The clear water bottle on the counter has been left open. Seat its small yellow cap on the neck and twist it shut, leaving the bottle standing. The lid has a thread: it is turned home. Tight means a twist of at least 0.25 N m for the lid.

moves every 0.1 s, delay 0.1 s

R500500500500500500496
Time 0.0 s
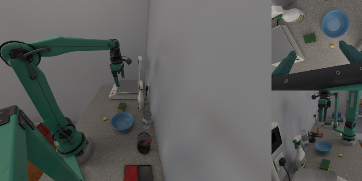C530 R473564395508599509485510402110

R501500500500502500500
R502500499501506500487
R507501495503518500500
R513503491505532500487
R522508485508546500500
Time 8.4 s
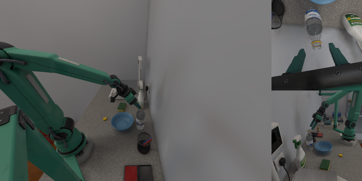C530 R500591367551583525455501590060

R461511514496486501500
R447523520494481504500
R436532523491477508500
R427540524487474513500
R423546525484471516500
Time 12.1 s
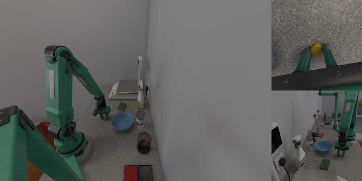C530 R433648387500600500400500506030

R500500500500500500490
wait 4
R500499500
R500496500
R500490500
R501483500500499500500
R503473500500496500500
R507463499500492500500
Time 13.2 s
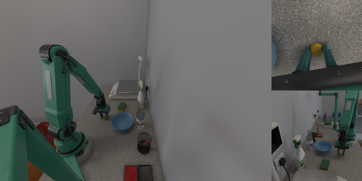C530 R434644387500600500400500506030

R514453497500487500500
R523447494500483500500
R535443491500482500500
R545442489500482500500
R554441487499484500500
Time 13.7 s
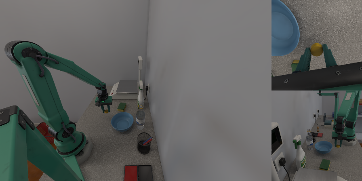C530 R443622385500600500401500484030

R561441485499485500500
R565443484500485500500
R566448483500485500500
R567456483500483500500
R567465484500481500500
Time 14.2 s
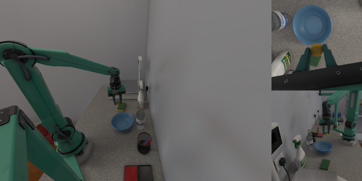C530 R470597378500600500408500461030

R566477484500479500500
R564486485500478500500
R557494486500476500500
R550499488500474500500
R538501491500476500500
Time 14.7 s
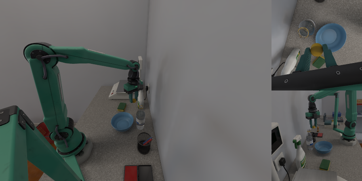C530 R497588372500600500426499433030

R528502494500480499500
R517501497500488499500
R509501499500494499500
R504500499500498500500
hold
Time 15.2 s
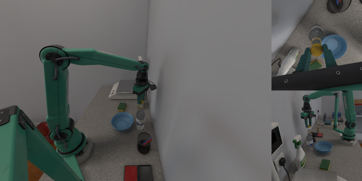C530 R507588370500600500443500418030

hold
hold
R500502501
R500503501
R500508501
R500511500
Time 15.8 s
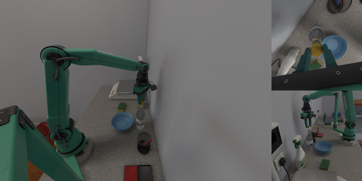C530 R507589370500600500443500418030

R500514500
R500513500
R500510500
R500507500
R500505500
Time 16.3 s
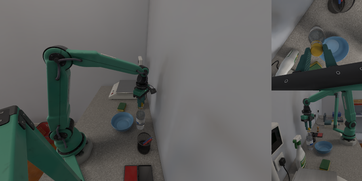C530 R507594370500600500443500418030

R500504500
R500503500
hold
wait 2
R500501500
R500503500
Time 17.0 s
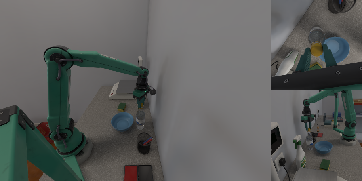C530 R507596370500600500443500418030

R500504500500503500500
R500504500500509500500
R500502500500523500500
R500503500500538500500
R500503500500549500500
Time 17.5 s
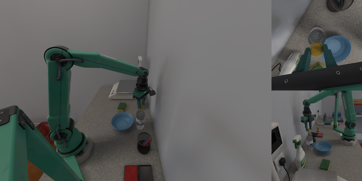C530 R507597370500600500435500424030

R500503500500555500500
R500504500500558500500
R500505500500559500500
R500505500500560500500
R500506500500560500500
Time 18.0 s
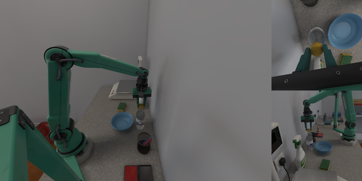C530 R508597370500600500400500495030

R500506500500560500500
R499507500500559500500
R499507500500559500500
R499508500500559500500
R500508499500559500500
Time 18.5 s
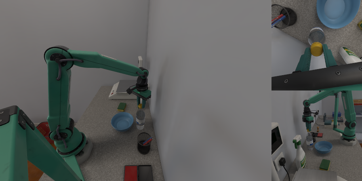C530 R507597370500600500434500575030

R500509499500559500500
R499509499500560500500
R499510499500560500500
R499511499500560500500
R499511499500559501500
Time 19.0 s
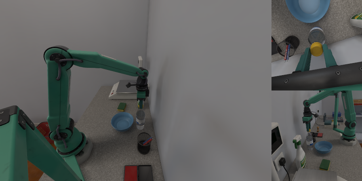C530 R507597370500600500519500598030

R499512499500559501500
R499512499500559501500
R499512499500560500500
R499512499500560500500
R499512499500559501500
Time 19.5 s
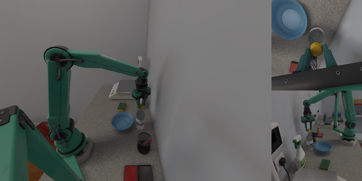C530 R507597370500600500588499547030

R499512500500559501500
R499512500500557501500
R499511499500552500500
R499511499500538500500
R498511499500524501500
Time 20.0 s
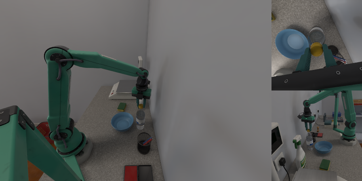C530 R508597370501600500593500463030

R498511499500512501500
hold
hold
hold
R499506500
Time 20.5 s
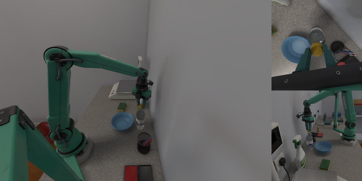C530 R508597370501600500583500444030

R500501500500501501525
R500500500
hold
hold
hold
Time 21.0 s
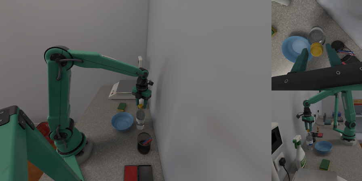C530 R508597370500600500583500444055

hold
R500499500
R500497500500500500500
R500493500500500500504
R500482500
R499471500501500499517
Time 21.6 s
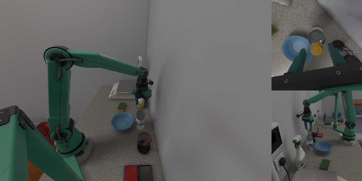C530 R507595370500600500583500444059

R495460498502500495500
R490456496505500489513
R484461492508500482500
R479470490511500477505
R476481489512500475500
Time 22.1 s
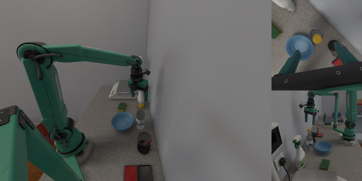C530 R504579368515599507582491443090

R476489489512500475500
R481495491509500480500
R488497494506500487500
R494499497503500493500
hold
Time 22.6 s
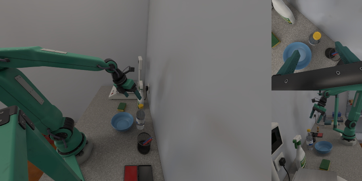C530 R495575364544587521577475441090

R499500500
hold
hold
hold
hold
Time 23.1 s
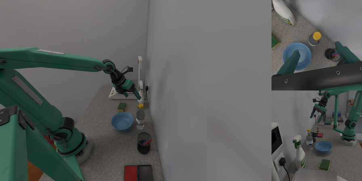C530 R495575364546586521576475441090

hold
hold
hold
hold
hold
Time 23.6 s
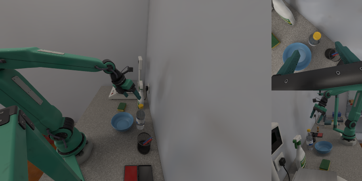C530 R495575364545586521576475441090

done
